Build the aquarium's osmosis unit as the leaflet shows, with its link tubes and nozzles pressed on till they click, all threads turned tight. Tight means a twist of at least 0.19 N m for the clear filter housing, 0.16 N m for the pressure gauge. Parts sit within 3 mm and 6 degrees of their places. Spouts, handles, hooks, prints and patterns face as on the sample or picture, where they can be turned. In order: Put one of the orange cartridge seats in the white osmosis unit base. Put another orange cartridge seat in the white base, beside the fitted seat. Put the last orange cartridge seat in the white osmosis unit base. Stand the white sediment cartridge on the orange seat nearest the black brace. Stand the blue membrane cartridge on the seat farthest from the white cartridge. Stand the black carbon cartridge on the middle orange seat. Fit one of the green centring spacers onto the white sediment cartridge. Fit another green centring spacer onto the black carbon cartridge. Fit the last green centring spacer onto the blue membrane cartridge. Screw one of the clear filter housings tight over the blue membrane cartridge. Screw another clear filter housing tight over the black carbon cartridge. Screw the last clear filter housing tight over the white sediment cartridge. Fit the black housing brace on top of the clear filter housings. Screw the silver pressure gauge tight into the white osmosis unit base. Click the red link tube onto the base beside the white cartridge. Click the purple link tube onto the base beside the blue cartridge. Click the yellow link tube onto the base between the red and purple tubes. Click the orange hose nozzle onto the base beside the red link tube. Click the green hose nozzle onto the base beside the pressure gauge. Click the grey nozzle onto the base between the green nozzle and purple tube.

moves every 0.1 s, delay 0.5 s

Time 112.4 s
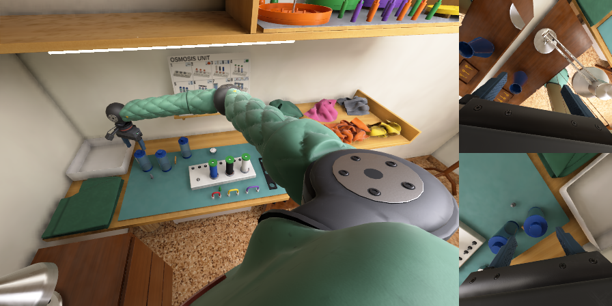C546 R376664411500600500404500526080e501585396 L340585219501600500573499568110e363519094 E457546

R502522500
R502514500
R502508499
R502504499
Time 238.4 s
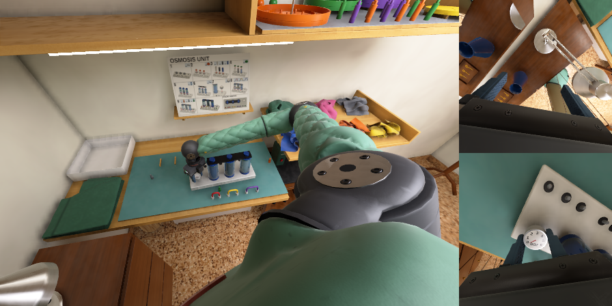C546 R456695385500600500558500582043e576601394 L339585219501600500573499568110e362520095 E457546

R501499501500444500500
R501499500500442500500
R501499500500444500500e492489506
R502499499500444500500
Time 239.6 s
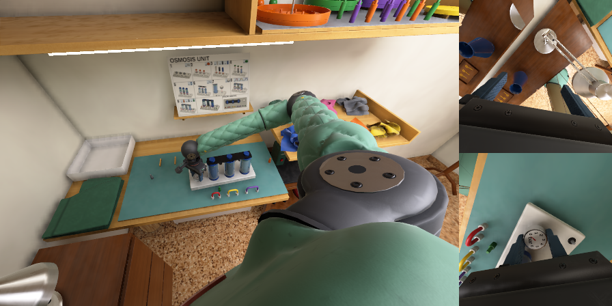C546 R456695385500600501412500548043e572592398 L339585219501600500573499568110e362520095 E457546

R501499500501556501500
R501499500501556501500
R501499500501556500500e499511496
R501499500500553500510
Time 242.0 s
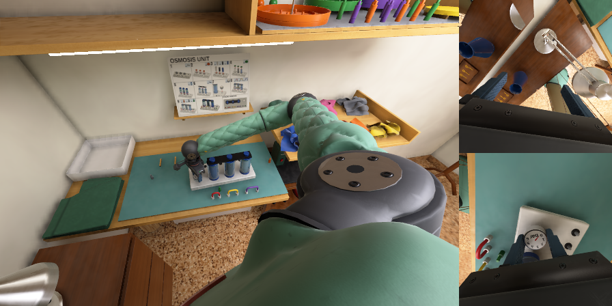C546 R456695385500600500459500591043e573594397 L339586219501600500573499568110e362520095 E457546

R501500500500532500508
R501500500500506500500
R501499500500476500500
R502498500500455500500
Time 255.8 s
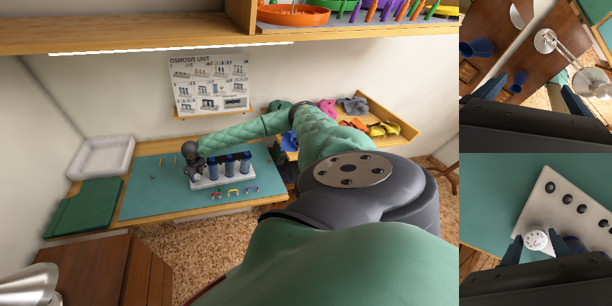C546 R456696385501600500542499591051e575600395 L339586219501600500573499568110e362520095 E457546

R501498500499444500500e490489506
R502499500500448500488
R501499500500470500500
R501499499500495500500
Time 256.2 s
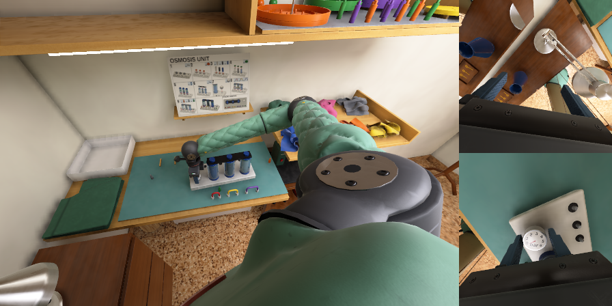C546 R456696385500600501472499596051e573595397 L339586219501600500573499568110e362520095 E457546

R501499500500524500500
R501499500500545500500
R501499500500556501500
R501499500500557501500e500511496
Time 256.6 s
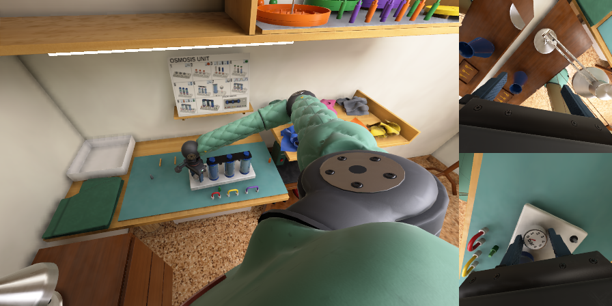C546 R456696385500600500412500548045e572591398 L339585219501600500573499568110e362520095 E457546

R501499500500556500500
R501499500500556500500
R501499500501557500500
R501499500501552500500e498510497
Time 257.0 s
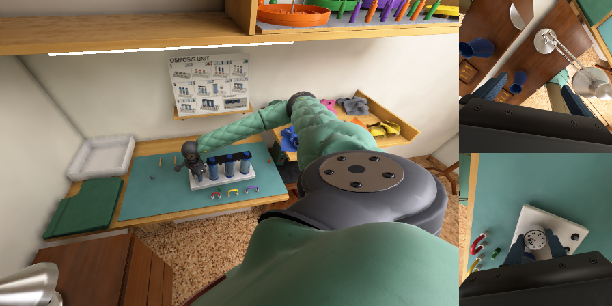C546 R456696385500600500441500581043e573595397 L339585219501600500573499568110e362520095 E457546

R501499501500533501500
hold
R501499501501502500500
hold
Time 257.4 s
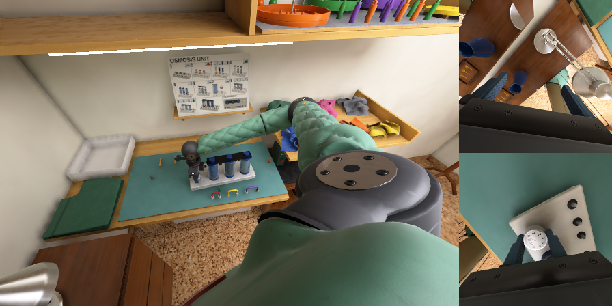C546 R456696385500600500521500598043e575599395 L339586219501600500573499568110e362520095 E457546

hold
R501499501500498500510
R501499501500492500509
R501499501500473500500
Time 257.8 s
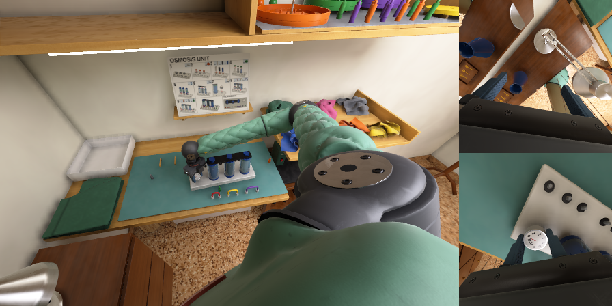C546 R456696385500600500557500582043e575600395 L339585219501600500573499568110e362520095 E457546

R501499500500454500500
R501499500500445500500
R502499499500444500500e492489506
R502498500500443500500
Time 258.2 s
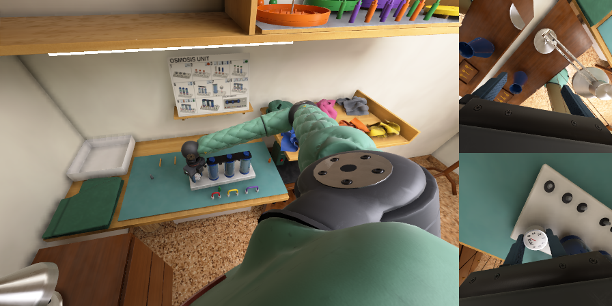C546 R456696385500600500554500584046e575600395 L339585219501600500573499568110e362520095 E457546

R502498500500444500500
R501499500500444500500
R501499500500448500487e491491505
R502499500499468500500
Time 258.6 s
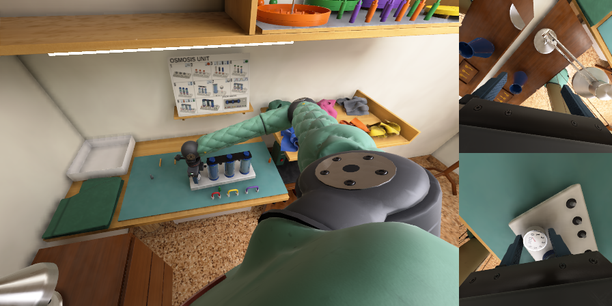C546 R456696385501600500483500598052e574596396 L339585219501600500573499568110e362520095 E457546

R501499500499496500500
R502500499500524500500
R501500500500545500500
R501500500500555500500
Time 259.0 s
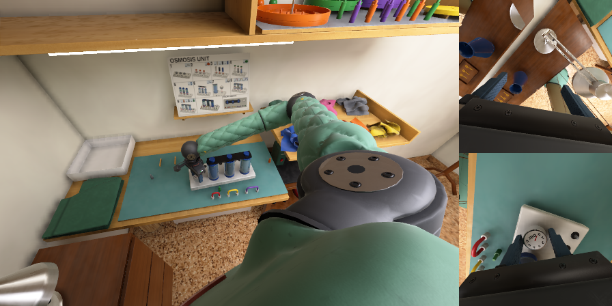C546 R456696385500600501413500550052e572592398 L339585219501600500573499568110e362520095 E457546

R501500500500557501500e500511496
R501500500500558501500
R501500500500557500500
R501500500501558500500
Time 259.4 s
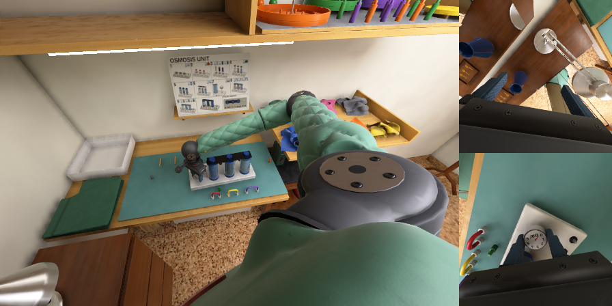C546 R456696385501600500440500580043e573593398 L339585219501600500573499568110e362520095 E457546

R501500500501553500510e499512496
R501500501501532500508
R501500501501506500500
R501500500500481500500
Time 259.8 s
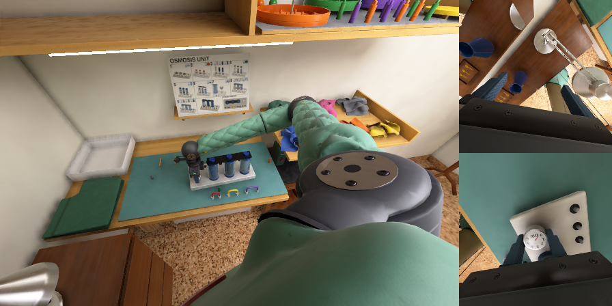C546 R456696385500600500520500598043e574598396 L339586219501600500573499568110e362520095 E457546

R501499500500464500500
R501498500500457500500
R502498500500455500500e494491505
R502499499500456500500
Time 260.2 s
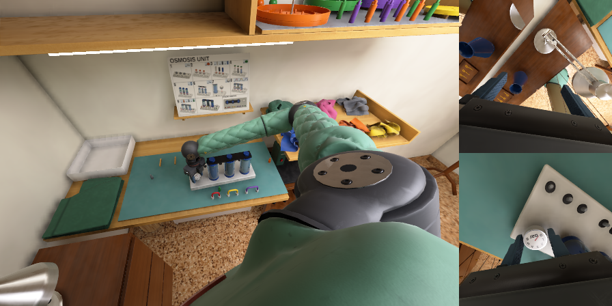C546 R456696385501600500554500584053e575600395 L339585219501600500573499568110e362520095 E457546

R501498500500455500500
R501499500500456500500e492492505
R501499500500460500488
R502499500499476500500
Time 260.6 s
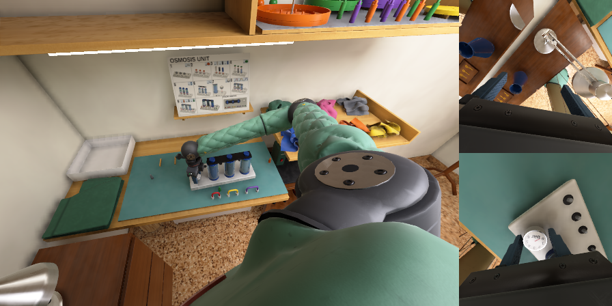C546 R456696385501600500499500600051e574597396 L339586219501600500573499568110e362520095 E457546

R501499500499497500500
R501499500500522500500
R501499500500540500500
R501499500500549500500
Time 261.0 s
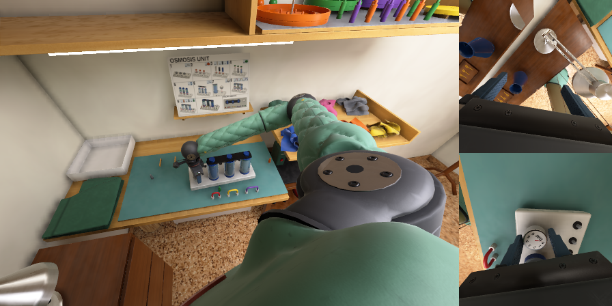C546 R456696385500600501439500579043e572593398 L339585219501600500573499568110e362520095 E457546

R501499500500549500500e499509497
R501499500500545500500
R501499500500542500500
R502499500500541500500
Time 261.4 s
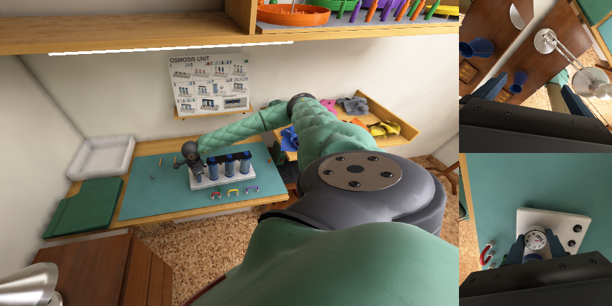C546 R456696385500600500458500591043e573595397 L339585219501600500573499568110e362520095 E457546

R502499500501537501500
R502499500501525501500
R501499500500510500500
hold
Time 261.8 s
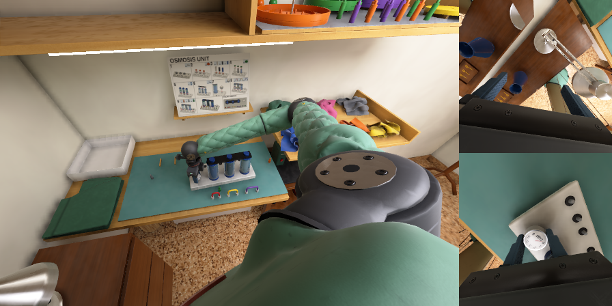C546 R456696385501600500525500597043e574599395 L339585219501600500573499568110e362520095 E457546

hold
R501499501500501500510
hold
hold
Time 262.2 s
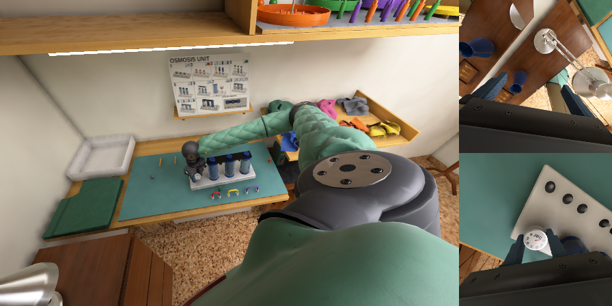C546 R456696385500600500557500582043e576601394 L339585219501600500573499568110e362520095 E457546

hold
hold
hold
R501489498e496495503
R501479496500498500511
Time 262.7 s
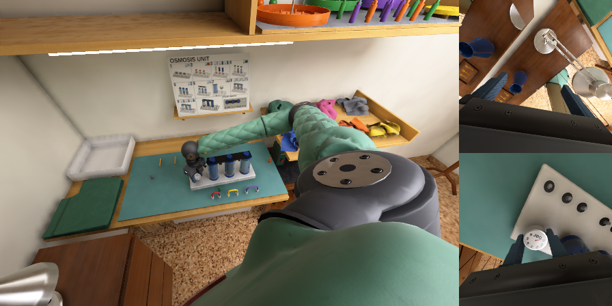C546 R456696385501600500558500582053e576601394 L339585219501600500573499568110e362520095 E457546

R505474492501492500500
R510475488501483500500
R515481485501469500500
R519488485501456500500
R519493486501450500500e509487501
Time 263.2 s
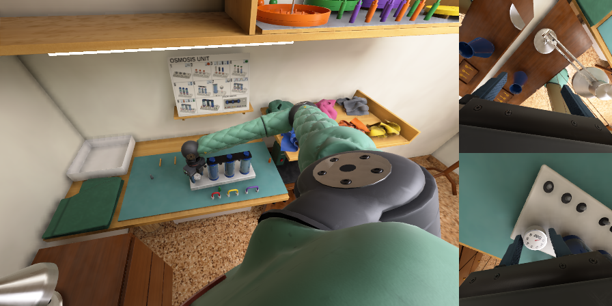C546 R456692385501600500557500582053e576599395 L339585219501600500573499568110e362520095 E457546

R518495487501449499500e507486502
R516495488502450499500e505489501
R516495488502450498500e506489501
R517496488502449498500e506488501
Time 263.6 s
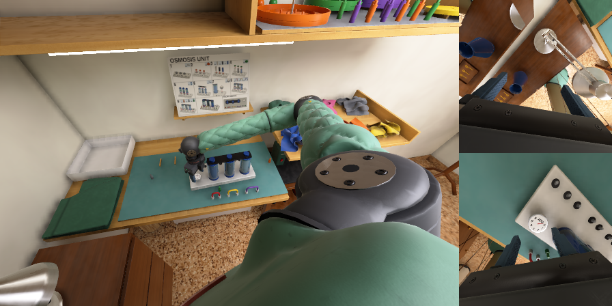C546 R461684379500600502517498599064e581593395 L339585219501600500573499568110e362520095 E457546

R517496487502449498500
R518495487502449497500
R519495486502449497500
R518498486502454497500
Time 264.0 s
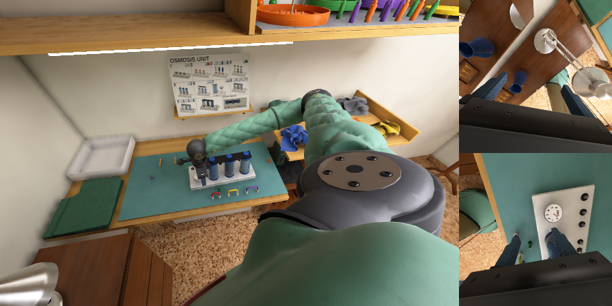C546 R468682374499600505444496583064e586587395 L339586219501600500573499568110e362520095 E457546

R518501487502462497500
R516508488501475498500
R512514491500488499500e499501500
R508514495500495499500
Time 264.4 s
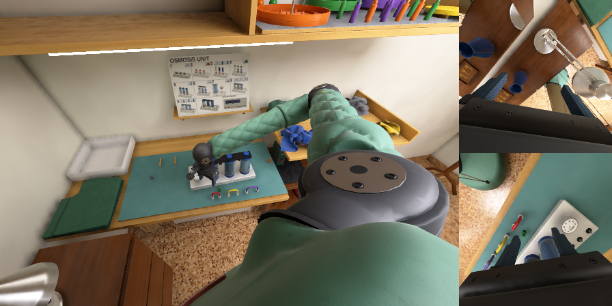C546 R474681369499600507405496530064e591582395 L339586219501600500573499568110e362520095 E457546

R503511498
R502507499
R501503500
hold
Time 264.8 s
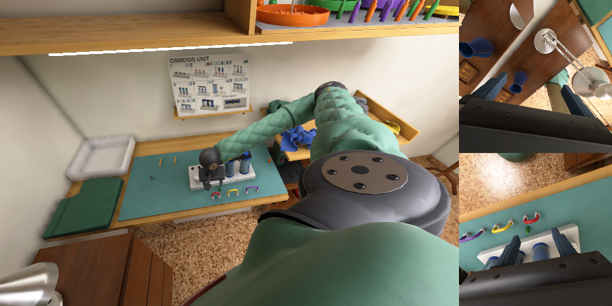C546 R481683364498600508401500483064e593581394 L339585220501600500573499568110e361520095 E457546

hold
R502499499
hold
R501501500
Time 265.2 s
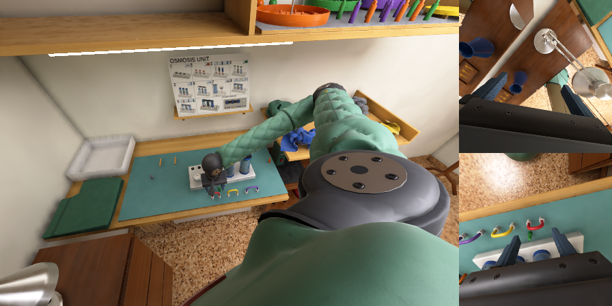C546 R482688363499600508402500480064e593583394 L339586219501600500573499568110e361520095 E457546

R500509500
R500518500500501501500
R500525499
R501527500
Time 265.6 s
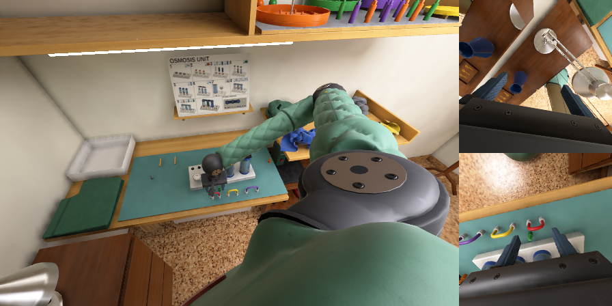C546 R482688363499600508402500480064e593583394 L339586219501600500573499568110e361520095 E457546

R502522500
R502514500
R501506500
R501504499
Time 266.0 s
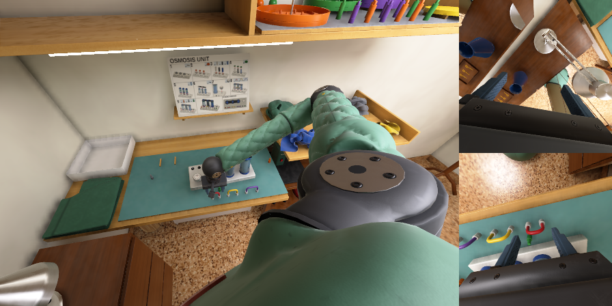C546 R482695363498600508402500481064e591586394 L339586220501600500573499568110e361520095 E457546

hold
hold
R501499500500500500471
hold
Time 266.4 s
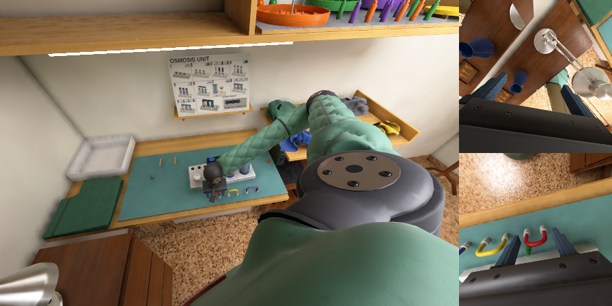C546 R482703363498600508402500481064e589590394 L339586219501600500573499568110e361520095 E457546

hold
hold
hold
hold
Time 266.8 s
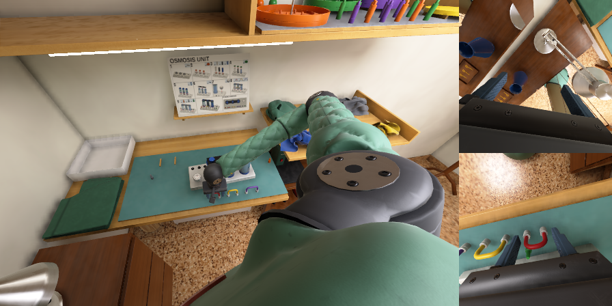C546 R482703363498600508402500481064e589590394 L339586219501600500573499568110e361520095 E457546

hold
R502499500500500500504
hold
R501499500
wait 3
R501489500500500500490
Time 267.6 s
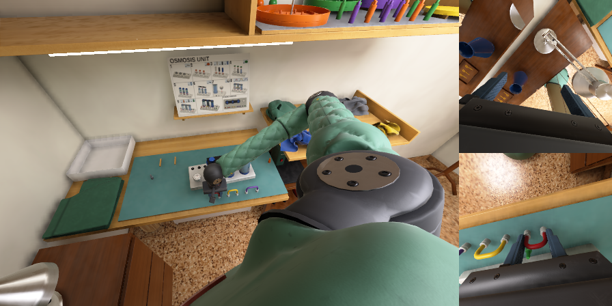C546 R482703363498600508402500481043e589590394 L339586219501600500573499568110e361520095 E457546

R502477500
R502462502e508483502
R503451503e511476502
R505446507e515474500
R507447511e518476497
R509450516500503500500e521475496
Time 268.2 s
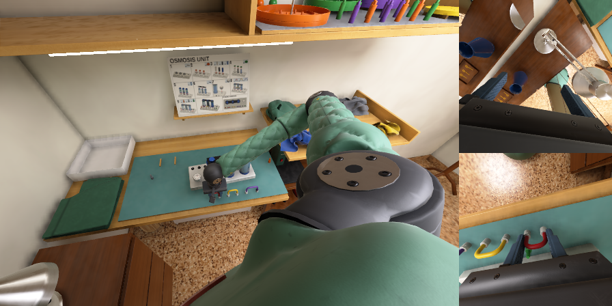C546 R482700363498600508402500481043e590588394 L339586219501600500573499568110e361520095 E457546

R511456521499508501500
R512464523498522502500
R513471524497538502500
R514477524497548502500
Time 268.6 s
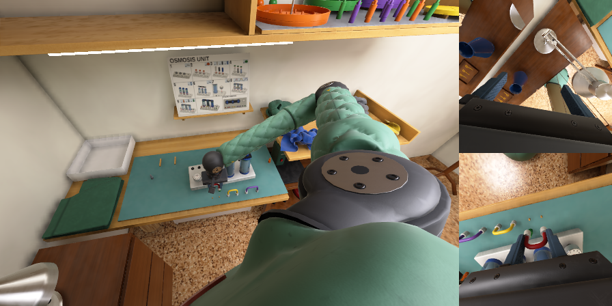C546 R483680365498600509402500481042e598577393 L339585219501600500573499568110e361520095 E457546

R513482524497551502500
R513486523497551502500
R512489522497551501500e507493496
R512491521497550500500
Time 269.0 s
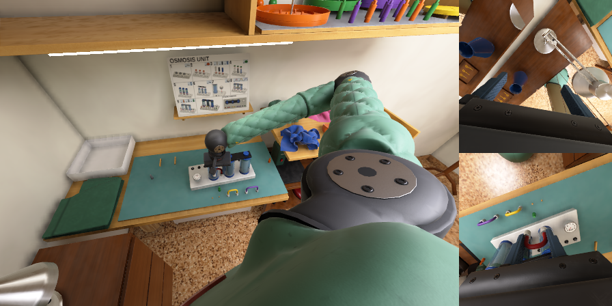C546 R487662374498600507400498505042e608569389 L339585220501600500573499568110e361520095 E457546

R512493522497551500500
R512494521498551500500
R513495522498551499500
R513497523498552498500
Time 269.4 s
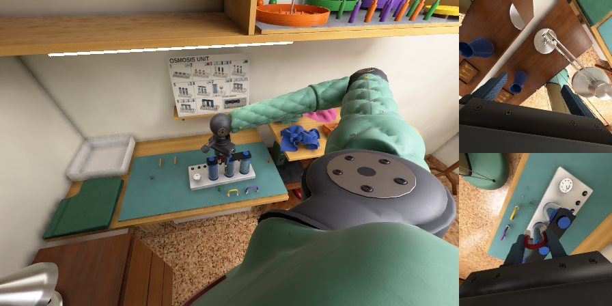C546 R492655384499600503431497572042e615565385 L338585220501600500573500568110e361520095 E457546

R513499524498551498500
R513502524498551497500e499498501
R514505525498550497500e497497502
R514509527499549496500e497502502
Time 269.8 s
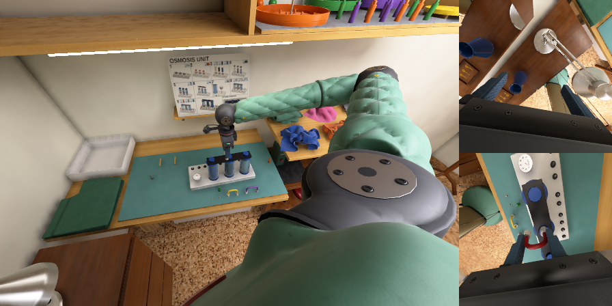C546 R497652394500600499500501600042e619564383 L339586220501600500573500568110e361520095 E457546

R515516527499544496500e495505503
R514527526499529497500
R513537524500514499500
R510545518501505500500
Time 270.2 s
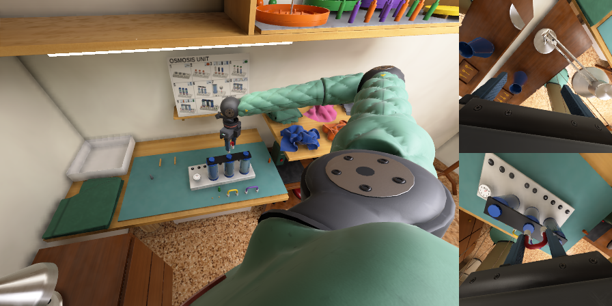C546 R503654406501600494575503566042e620562382 L338585220501600500573500568110e361520095 E457546

R507547512501502500504
R504544507500500500500
R502535503
R501523500
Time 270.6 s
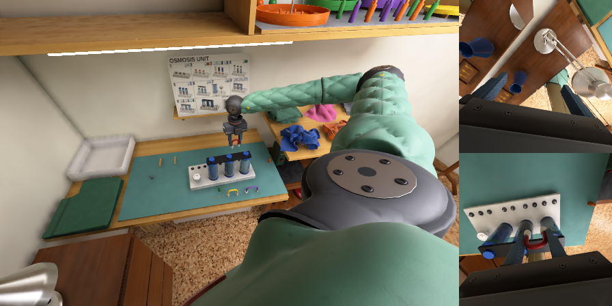C546 R508663416502600491596500527042e619565383 L338585220501600500573500568110e361520095 E457546

R500513498
R500506498
R501502499
R501500500
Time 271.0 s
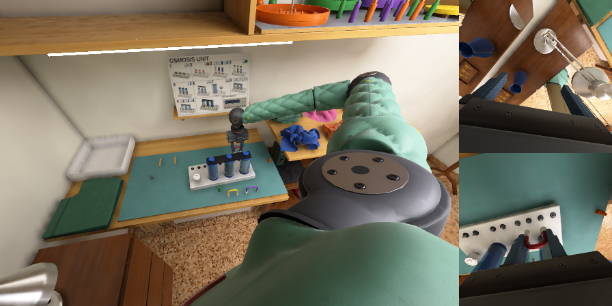C546 R510682421502600491597500524042e614571385 L339585219501600500573500568110e361520095 E457546

hold
hold
hold
hold
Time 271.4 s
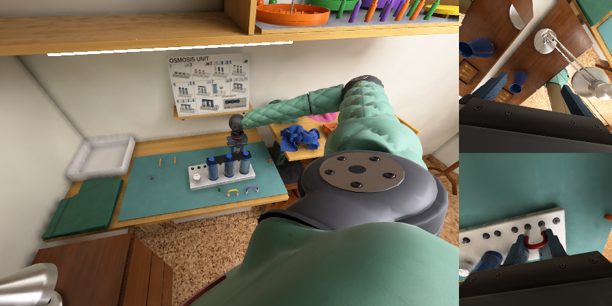C546 R510688421502600491597500524043e613572385 L339585219501600500573500568110e361520095 E457546

hold
R500498498
R499498498
hold
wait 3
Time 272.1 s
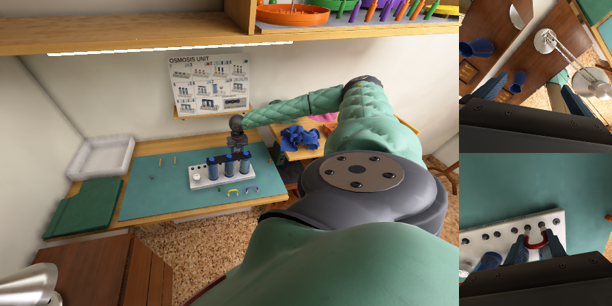C546 R510689421502600491597500524043e612572385 L339585219501600500573500568110e361520095 E457546

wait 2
R501503499
R501508499
R501510498
R500509498
R500507499e491502505
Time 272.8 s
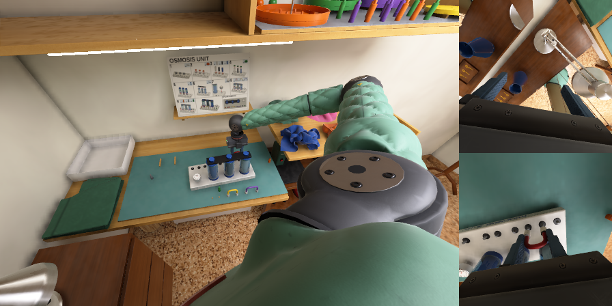C546 R510688421502600491597500524043e612573386 L339585219501600500573500568110e361520095 E457546

R501505499
R501503499
hold
hold
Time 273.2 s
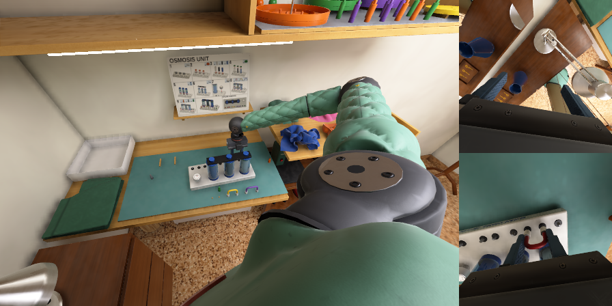C546 R510693421502600491597500524043e611574386 L339585219501600500573500568110e361520095 E457546

R500503499
R500506499500501500500
R501510499
R501513499
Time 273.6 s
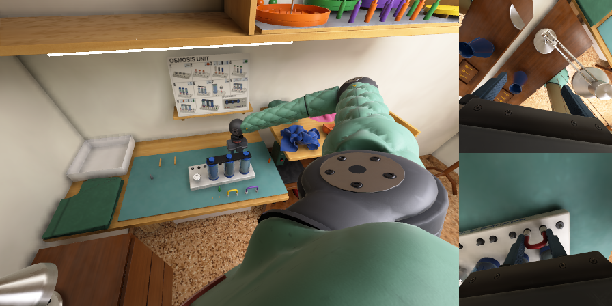C546 R510694421502600491597500524043e610574387 L339585219501600500573500568110e361520095 E457546

R501514499
R501515499
hold
hold
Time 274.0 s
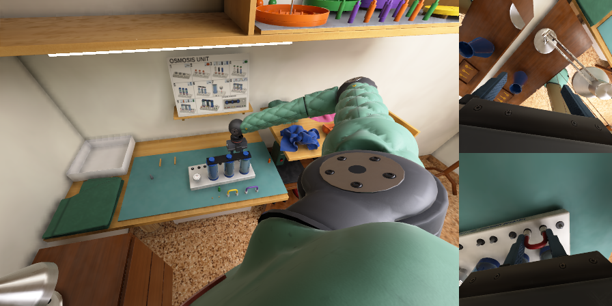C546 R510695422502600492597500523043e609575388 L338586220501600500573499568110e361521096 E457546

R501510499
R501506499
R501501499
R501497499
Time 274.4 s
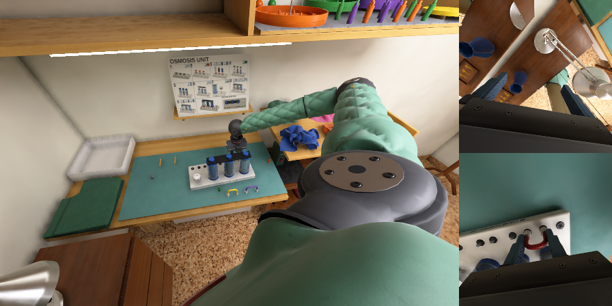C546 R510695423503600492597500523043e609575389 L338586220501600500573499568110e360522097 E457546

R501496499
hold
hold
hold
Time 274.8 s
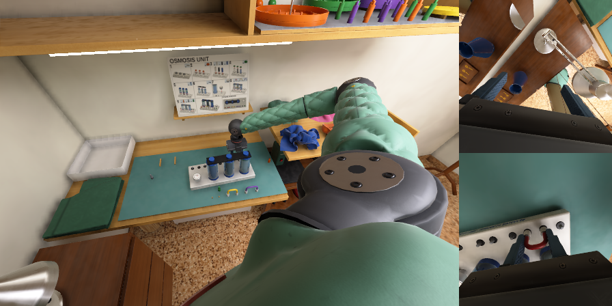C546 R510695422503600491597500523043e609575388 L338586220501600500573499568110e360522096 E457546

R500496500500500501511
hold
hold
hold
